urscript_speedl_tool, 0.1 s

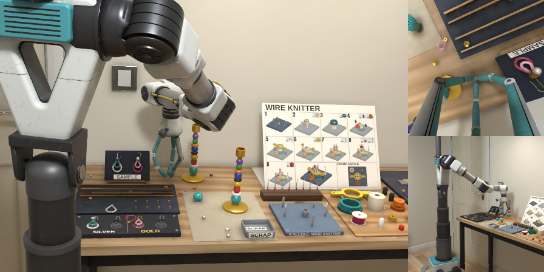R -76 699 1578, 0 100 0, -72 0 69, 11, tips 0 -12 199, 10 6 199, -10 6 199. Base. Camera 720, 2 33 94, 100 -7 0

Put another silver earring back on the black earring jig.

speedl(in_tool([0.000, 0.000, 0.000, 0.00, 0.00, 0.00]), a=5)
rq_move(239)
set_thumb([0.000, 0.019, -0.002])
set_index([0.000, 0.000, 0.000])
set_middle([0.011, -0.004, -0.001])
set_base([0.000, 0.000, 0.00])
